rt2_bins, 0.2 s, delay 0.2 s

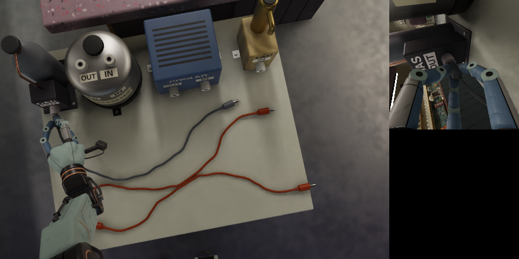R 625 226 60, 89 28 -37, -46 52 -72, 12, tips 0 -14 146, 15 9 146, -10 5 146. Base. Camera 419 -118 1096, 12 -2 -99, -17 -99 0

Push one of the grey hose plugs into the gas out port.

0 132 128 128 128 128 128 208 128 128 128 128 128 128 128 128 128 128 128 128
